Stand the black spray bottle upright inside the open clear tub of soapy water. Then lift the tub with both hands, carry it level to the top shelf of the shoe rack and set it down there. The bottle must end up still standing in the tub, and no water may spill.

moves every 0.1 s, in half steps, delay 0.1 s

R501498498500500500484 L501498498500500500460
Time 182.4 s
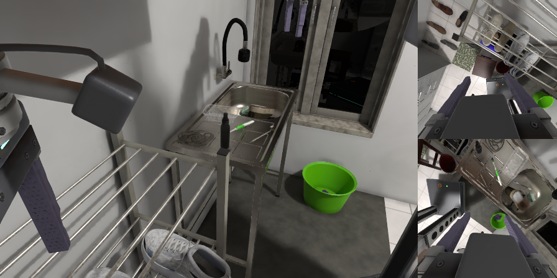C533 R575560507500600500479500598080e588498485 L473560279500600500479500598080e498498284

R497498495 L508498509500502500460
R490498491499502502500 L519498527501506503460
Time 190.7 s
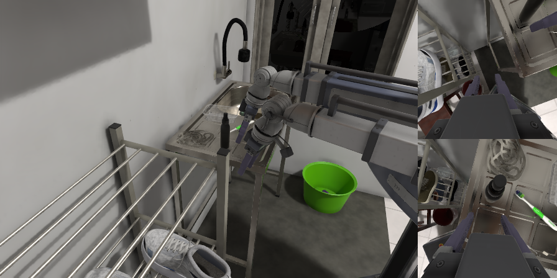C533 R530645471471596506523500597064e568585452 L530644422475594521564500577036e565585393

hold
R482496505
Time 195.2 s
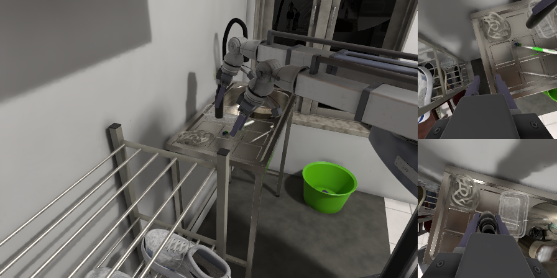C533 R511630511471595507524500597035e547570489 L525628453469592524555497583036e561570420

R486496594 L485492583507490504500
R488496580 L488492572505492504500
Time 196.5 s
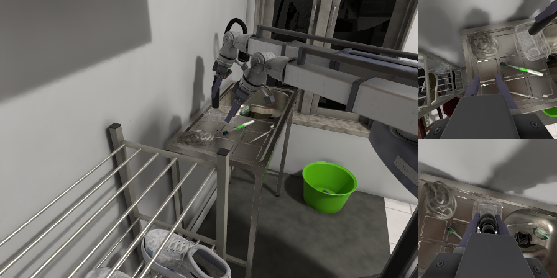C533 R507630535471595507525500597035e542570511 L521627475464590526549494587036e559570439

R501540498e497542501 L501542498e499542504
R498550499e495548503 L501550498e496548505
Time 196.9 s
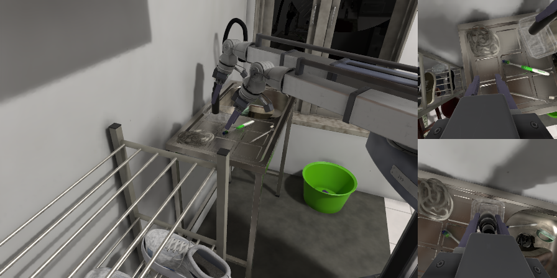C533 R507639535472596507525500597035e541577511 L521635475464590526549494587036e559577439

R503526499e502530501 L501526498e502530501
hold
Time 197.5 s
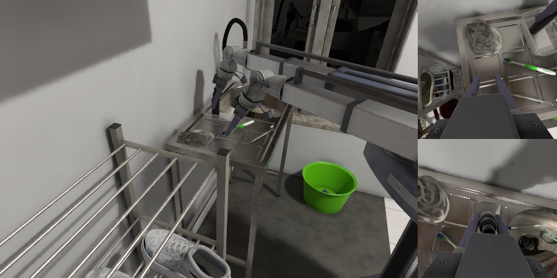C533 R507644535471595508526500597035e542584511 L521640475464590526549494587036e559584439

hold
hold
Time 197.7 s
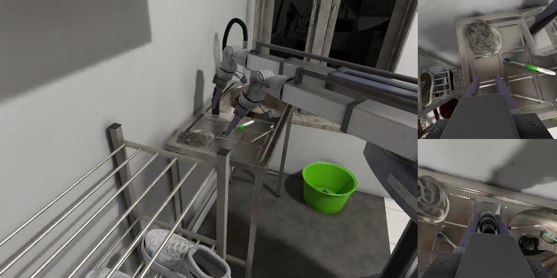C533 R507644535471595508526500597035e542584511 L521640475464590526549494587036e559584439

hold
R501496498500498500512
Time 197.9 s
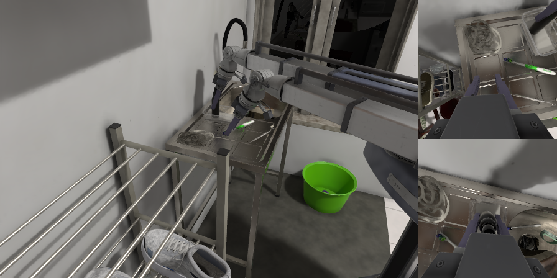C533 R507644535471595508526500597034e542584511 L521640475464590526549494587036e559584439

hold
R501496498500500500500
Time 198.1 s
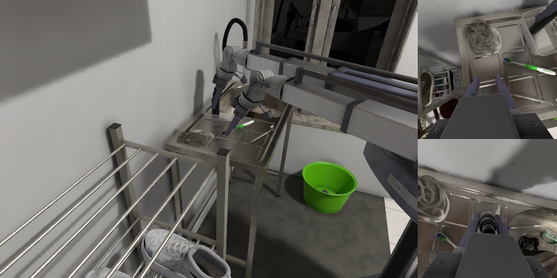C533 R507644535471595507525500597034e542584511 L521640475464590526549494587036e559584439

hold
hold
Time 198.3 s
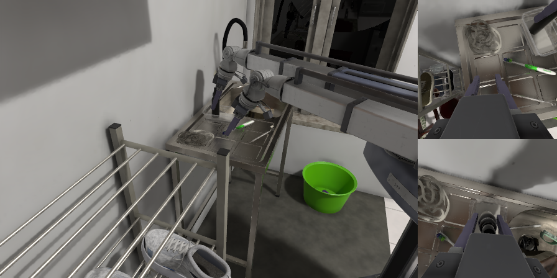C533 R507644535471595507525500597046e542584511 L521640475464590526549494587036e559584439

hold
R505496497 L497496510502498501500
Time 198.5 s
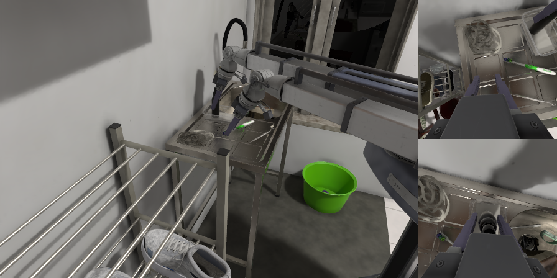C533 R507644535471595507525500597046e542584511 L521640475464590526549494587036e559584439

R519492493501500504500 L491494529504494501500
R536488490503500509500 L485490556507488504500
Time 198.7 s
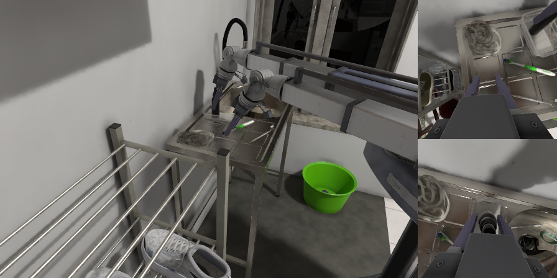C533 R508644535471595507525500597046e542584511 L521640476464589526548494588036e559584439

R554484489504500516500 L479486581510482507500
R554480496500502519500 L476482599512480508500
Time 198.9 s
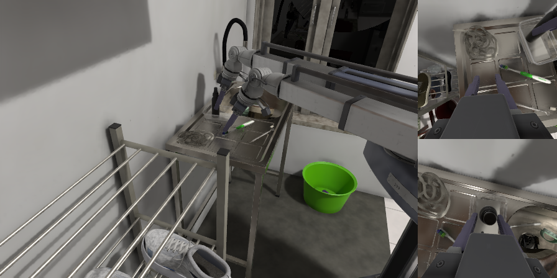C533 R512643534467594509525500597046e547584510 L519639483461588527544492590036e558584444

R539478510495502524500 L474482605512480508500
R520476525492502525500 L476482606512482508500
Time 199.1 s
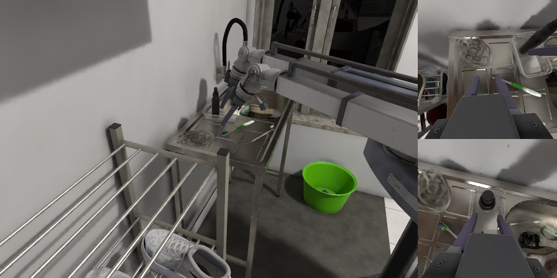C533 R518641534460591509526502597046e555584508 L516638493456586527537490592036e558584453

R506474535490502524500 L480484607511484505500
R500474535491502522500 L485486602509488505500
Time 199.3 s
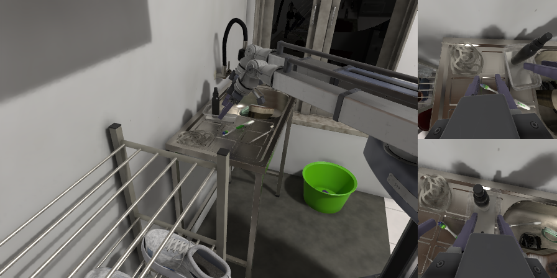C533 R519639537453588506526507596046e561584511 L514636504453584528532487594036e557584463

R496474532490500520500 L491488591507490504500
R499478523493500515500 L495488570505492504500
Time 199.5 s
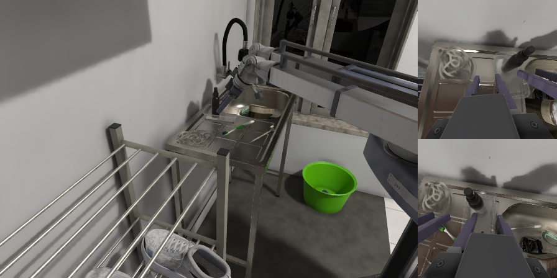C533 R519637541446584504526513596046e565584516 L512636514450582528528485595036e557584473

R500482515495500511500 L497490545505494504500
R500488506 L497492522
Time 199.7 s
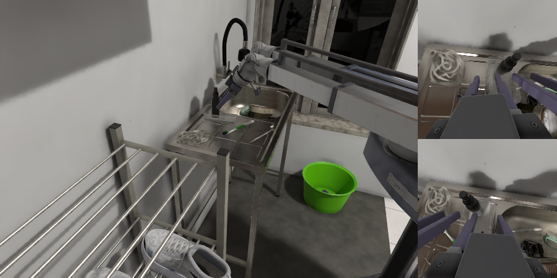C533 R519635543442582501525516595046e567584520 L512635521448581528526484595036e557584481

hold
hold
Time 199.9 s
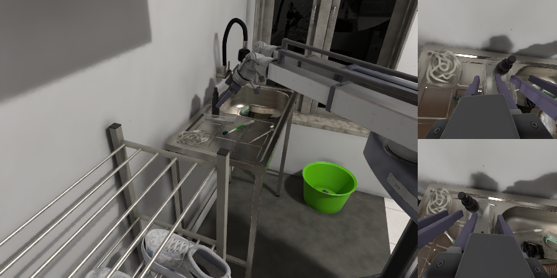C533 R519635544441581500525518595046e568584521 L512635523448581528525483595036e557584483

hold
hold
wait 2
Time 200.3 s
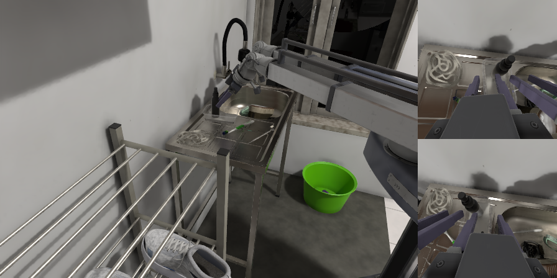C533 R519635544441581501525518595046e568584521 L512635523448580528525483595036e557584483

R498494499
hold
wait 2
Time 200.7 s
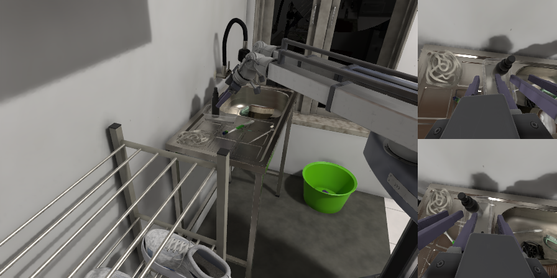C533 R519635544441581501525518595046e568584522 L512635523448580528525483595036e557584483

R499498497 L500500500
R499510497e500514500 L500510500e499514504
R501526498e500530500 L501528498e499530502
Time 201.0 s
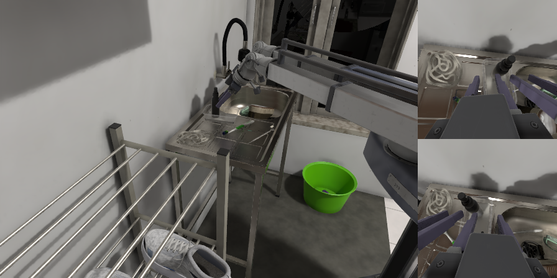C533 R518635544441581501525518595046e568584522 L512635523448581528525483595036e557584483

R501542498e497542501 L501544498e497542503
R501554498e496548501 L501554498e494548506
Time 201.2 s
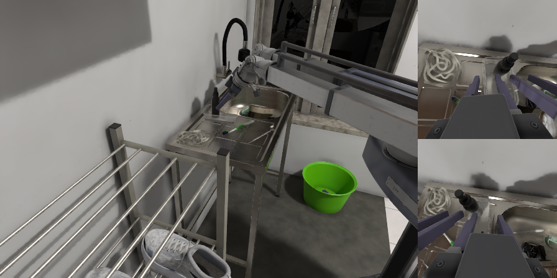C533 R519639544441581501525517595046e568586521 L512639523448581528525483595036e557586484

R499554497e493548502 L499556497e492548506
R501554498e496548501 L499556497e492548504
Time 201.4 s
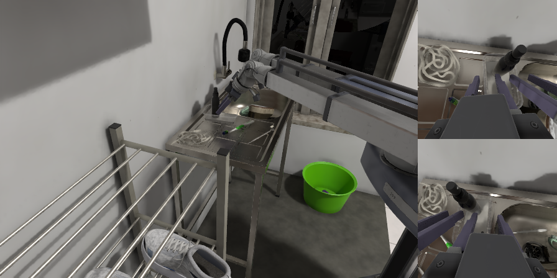C533 R518644544442581501525517595046e568592521 L512644523449581528525483595036e557592484

R501548498e500548500 L501548498e499548504
R501534498e506544500 L501536498e504544499
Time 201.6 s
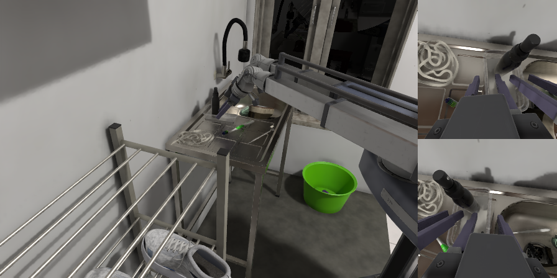C533 R518649544442582501525517595046e567597521 L512649523449582528525483595036e556597484

hold
hold
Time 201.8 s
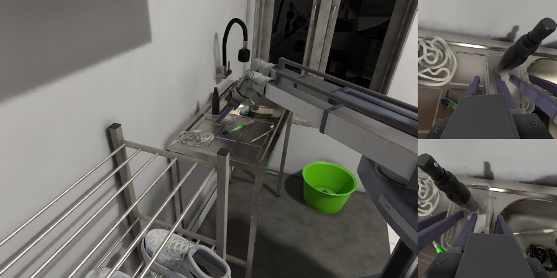C533 R519653544441581501525517595046e568601521 L512653523448581528525483595036e557601484

hold
hold
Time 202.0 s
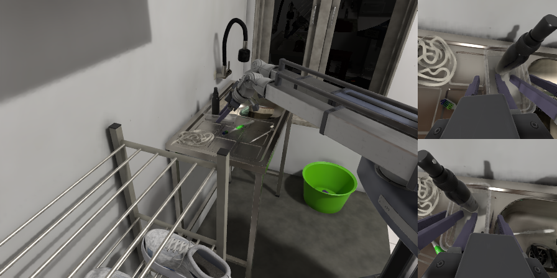C533 R519653544441581501525518595046e568602521 L512653523448581528525483595036e557602483

hold
R500496500500500500462 L500496500500500500472
hold
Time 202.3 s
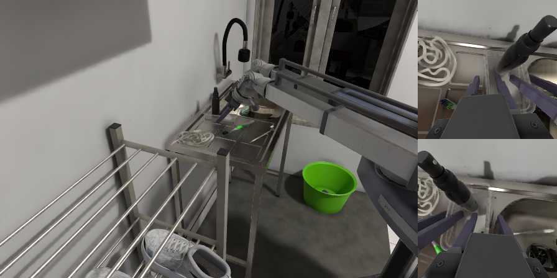C533 R519653544441581501525518595046e568602521 L512653523448581528525483595036e557602483

hold
hold
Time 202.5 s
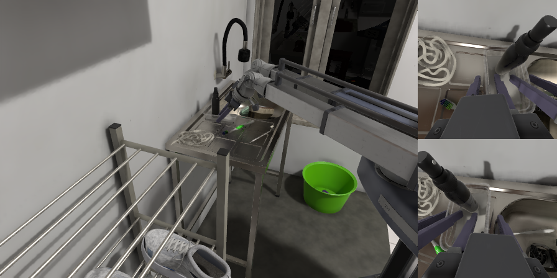C533 R519653544441581501525518595043e568602522 L512653523448581528525483595027e557602484

hold
hold
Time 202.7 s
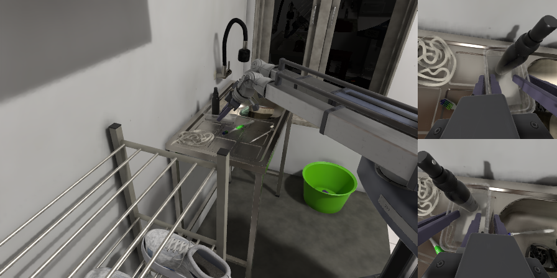C533 R519653544441581500525518595025e568602522 L512653523448581528525483595009e557602484

hold
R499496497
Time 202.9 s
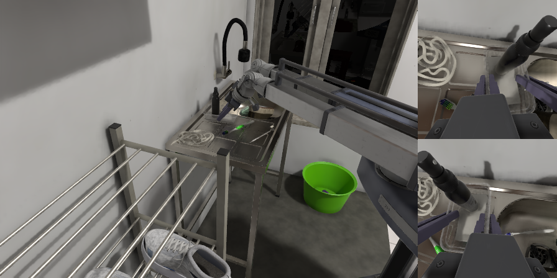C533 R519653544441581501525518595008e568602522 L512653523448581528525483595008e557602484

R499496497500500500497
hold
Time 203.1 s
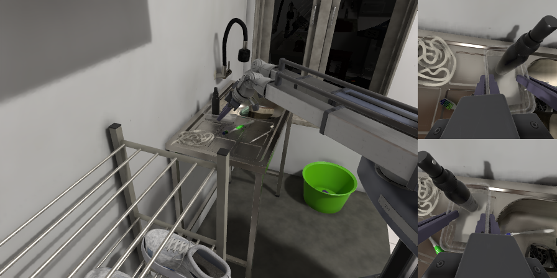C533 R519653544441581500525518595008e568602522 L512653523448581529525483595008e557602483

hold
hold
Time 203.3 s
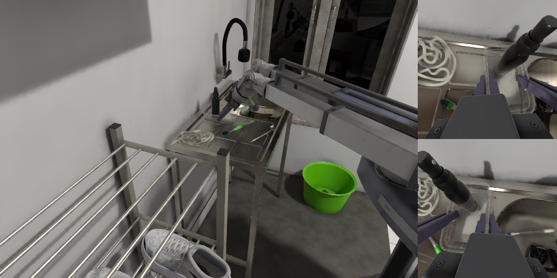C533 R519653544441581500525518595008e568602522 L512653523448581529525483595008e557602483

hold
hold
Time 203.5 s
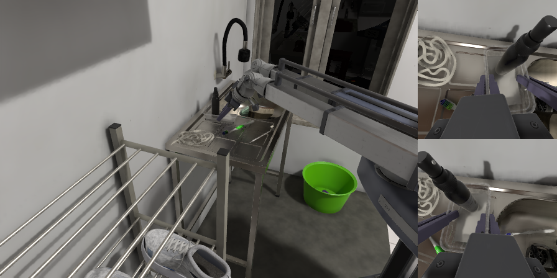C533 R519653544441581500525518595007e568602522 L512653523448581529525482595008e557602483

R499494497
R499490497e499494497 L501490498e499494504
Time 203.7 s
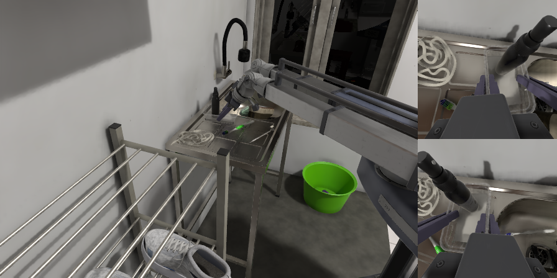C533 R518653544441581500525518595007e568602522 L512653523448581529525482595008e557602483

R499480497e499484497 L501480498e499484504
R501466498e499472496 L501468498e501472504
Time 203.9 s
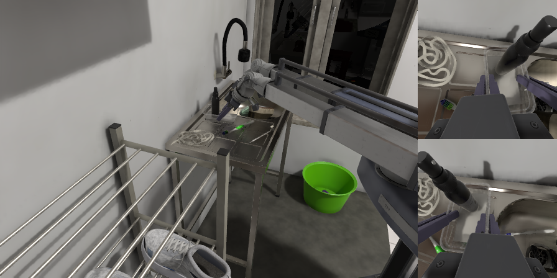C533 R518653544441581500525518595007e568602522 L512653523448581529525482595008e557602483

R501456498e501462496 L503456499e501462504
R501446498e503456497 L503446499e503456503
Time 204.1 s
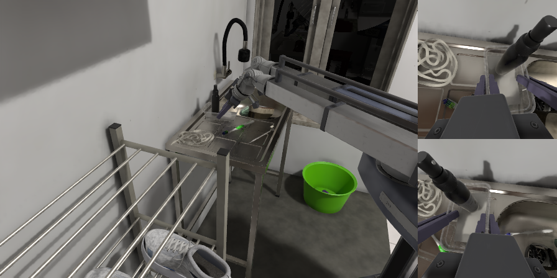C533 R518649544441581500525518595007e568599522 L512649523448581529525482595008e557599483

R501436498e506452495 L501438498e506452500
R499436497e506452495 L501436498e506452500
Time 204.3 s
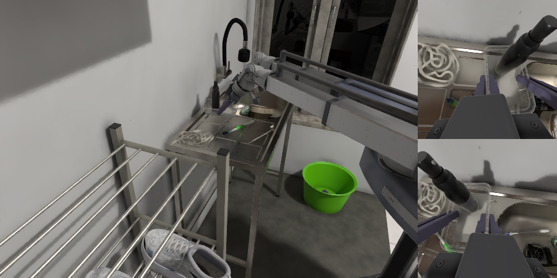C533 R519644544440580500524518595007e568595522 L512644523448580529525482595008e557595483

R499436497e503452497 L501438498e504452501
R501440498e501452498 L500442500e501452503
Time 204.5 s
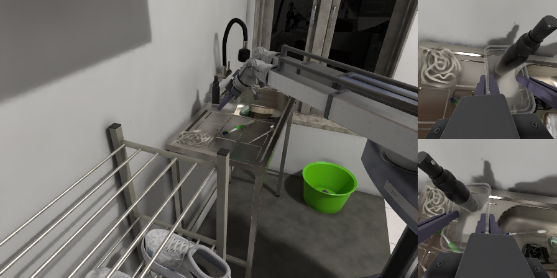C533 R518639544439580500524519595007e569590522 L512639523447580529526482595008e558590483

R501440498e501452496 L500440500e501452503
R501440498e501454498 L501442498e501454503
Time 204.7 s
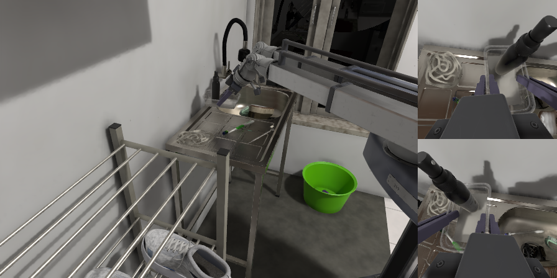C533 R518635544439579500524519595007e569585522 L512635523447579529526482595008e558585483

R499440497e501454498 L501442498e501454503
R499442497e499452497 L501442498e501452504
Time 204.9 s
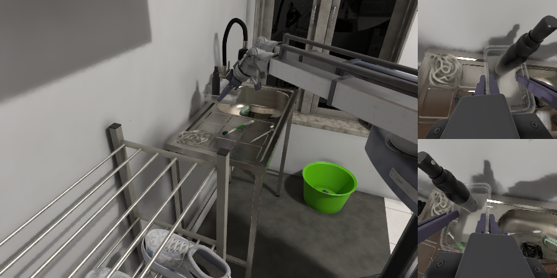C533 R519629544439579500524519595007e569580522 L512629523447579529526482595008e558580483

R499440497e501452498 L501440498e501452503
R501440498e501454498 L501442498e501454503
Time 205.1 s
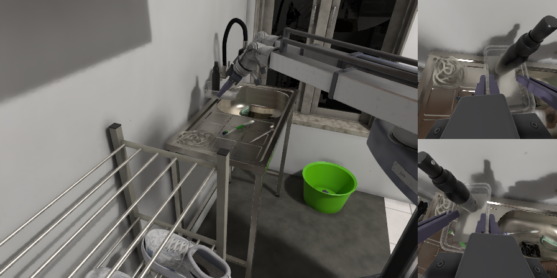C533 R518624544439580500524519595007e569575522 L512624523447580529526482595008e558575483

R501440498e501454496 L501440498e501454503
R501440498e501452498 L501440498e501452504
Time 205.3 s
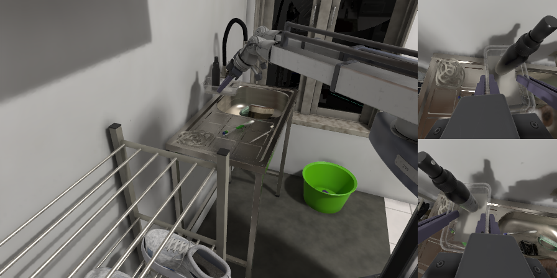C533 R519619544439579500524519595007e569570522 L512619523447579529526482595008e558570483

R499440497e501452498 L501442498e501452504
R499440497e501452498 L500442500e501452504
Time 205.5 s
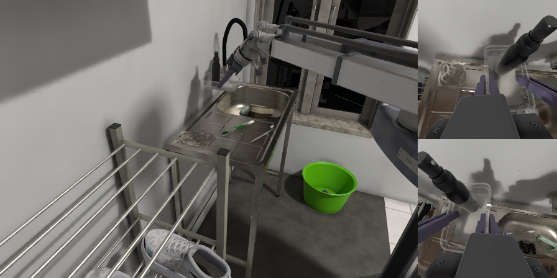C533 R519614544439579500524519595007e569565522 L512614523447579529526482595008e558565483

R499442497e499452497 L501442498e501452504
R499444497e499454497 L501444498e499454504
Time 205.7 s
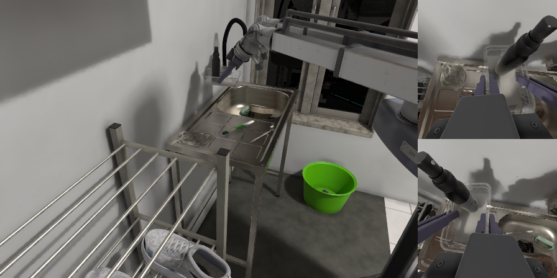C533 R519610544439579500524519595007e569560522 L512610523447579529526482595008e558560483

R499448497e497452497 L501450498e496452505
R499458497e494458498 L501460498e495458509
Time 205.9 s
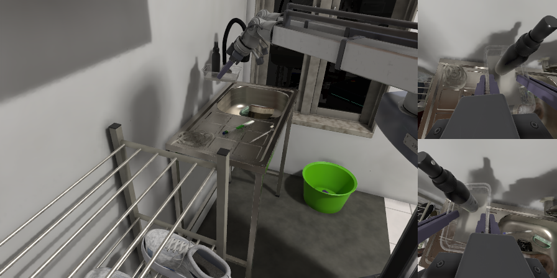C533 R518604544440580500524519595007e569555522 L512604523447580529525482595008e558555483

R499472497e497474497 L501472498e498474508
R501486498
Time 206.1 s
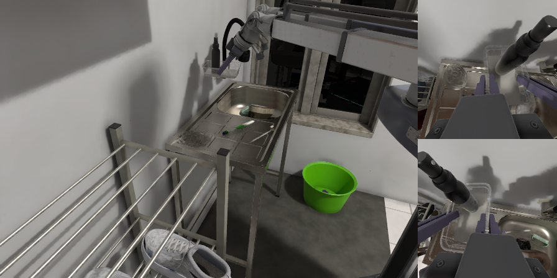C533 R518600544441581500525519595007e568550522 L512600523448581529525482595008e557550483

hold
hold
